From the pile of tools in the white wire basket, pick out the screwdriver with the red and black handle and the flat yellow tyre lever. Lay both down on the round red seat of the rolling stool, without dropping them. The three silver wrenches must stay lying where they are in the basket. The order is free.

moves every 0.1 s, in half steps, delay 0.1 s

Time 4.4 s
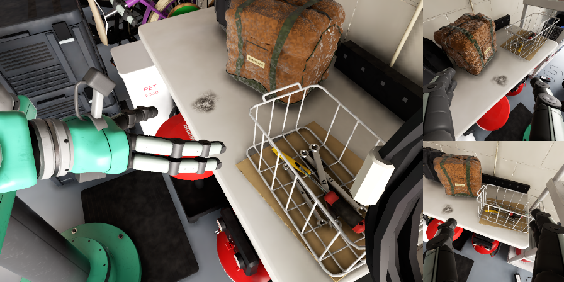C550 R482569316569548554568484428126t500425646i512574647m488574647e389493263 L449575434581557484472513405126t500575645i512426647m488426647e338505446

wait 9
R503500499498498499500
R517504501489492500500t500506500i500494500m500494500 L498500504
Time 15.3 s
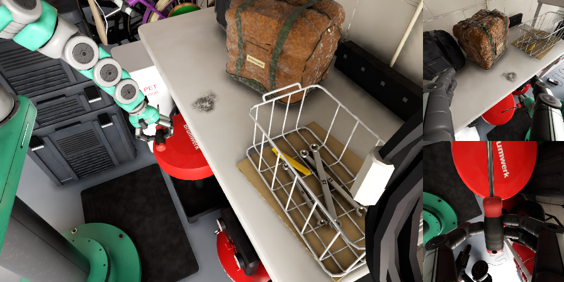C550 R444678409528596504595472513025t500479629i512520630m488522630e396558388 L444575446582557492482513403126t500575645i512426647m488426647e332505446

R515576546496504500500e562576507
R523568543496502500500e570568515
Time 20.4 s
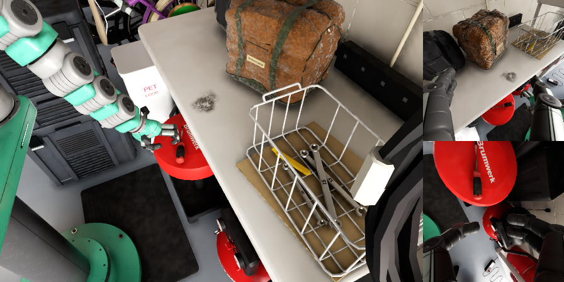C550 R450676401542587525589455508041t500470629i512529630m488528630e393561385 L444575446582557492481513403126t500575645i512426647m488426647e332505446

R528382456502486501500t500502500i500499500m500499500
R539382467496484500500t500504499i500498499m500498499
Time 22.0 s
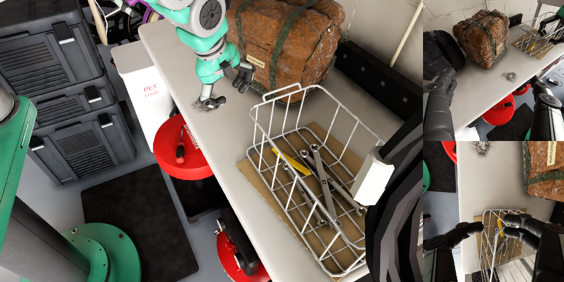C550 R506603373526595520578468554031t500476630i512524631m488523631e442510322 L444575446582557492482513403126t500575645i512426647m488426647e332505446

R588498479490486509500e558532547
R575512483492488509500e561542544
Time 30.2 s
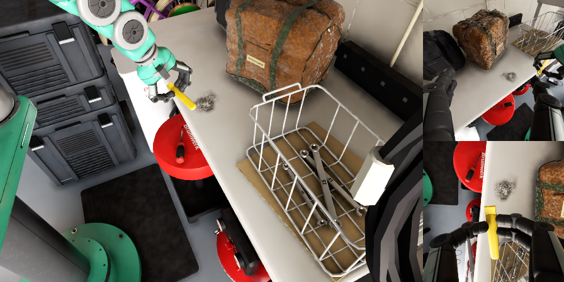C550 R466618396530592527574460554010t500484630i512511631m488512630e416506346 L444575446582557492482513403126t500575645i512426647m488426647e332505446

R419588556505504509500
R431592559504504506500
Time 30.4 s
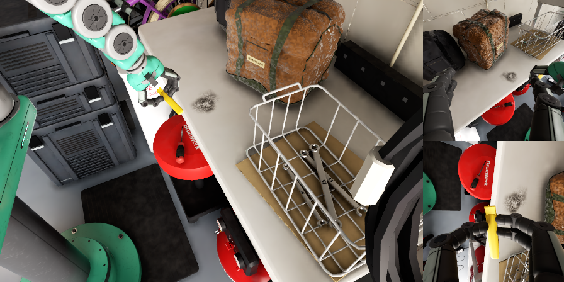C550 R457627402528592528576461552010t500484630i512511631m488512630e412511353 L444575446582557492482513403126t500575645i512426647m488426647e332505446

R437598560501504507500
R445602561501504507500
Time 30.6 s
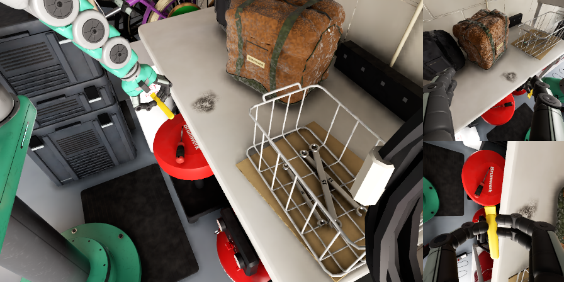C550 R450637408527592528577462551010t500484630i512511631m488512630e409517361 L444575446582557492482513403126t500575645i512426647m488426647e332505446

R452604560499504506500
R460608561499504506500
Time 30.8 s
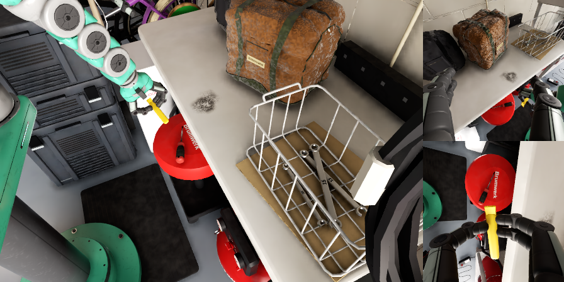C550 R444648414525593527579465549010t500484630i512511631m488512630e407526370 L444575446582557492482513403126t500575645i512426647m488426647e332505446

R467608562499504506500
R470610559498504506500
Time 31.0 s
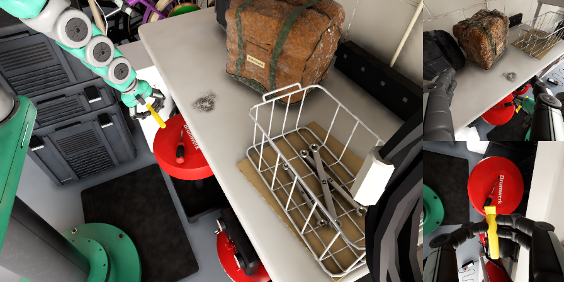C550 R440660421523594526581467548010t500484630i512511631m488512630e405535379 L444575446582557492482513403126t500575645i512426647m488426647e332505446

R475608557496504505500
R482604557496506505500
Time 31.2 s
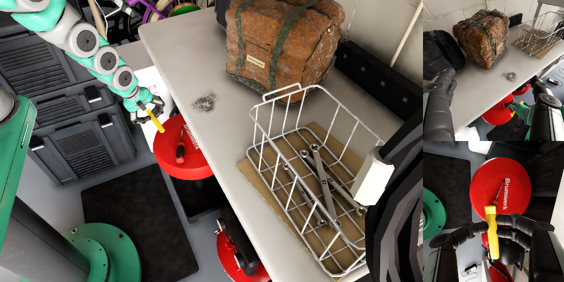C550 R436671427522595524582469548010t500484630i512511631m488512630e404546387 L444575446582557492482513403126t500575645i512426647m488426647e332505446

R485604555494506504500
R489604550493504506500e510608537
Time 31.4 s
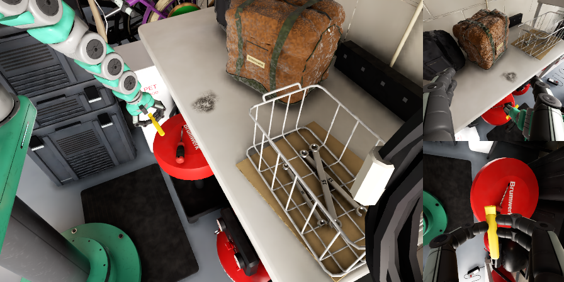C550 R434683433521596521584472546010t500484630i512511631m488512630e402557394 L444575446582557492482513403126t500575645i512426647m488426647e332505446

R494598550493502506500e532604527
R501594548491504505500e541602526
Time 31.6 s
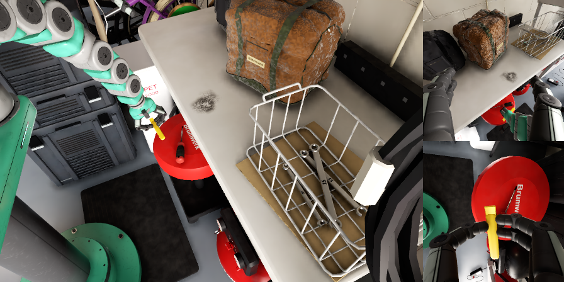C550 R433693438519597518585475546010t500484630i512511631m488512630e402569398 L444575446582557492482513403126t500575645i512426647m488426647e332505446

R502592546491504505500e536600533 L500500500
R507590538492502503500e528596530
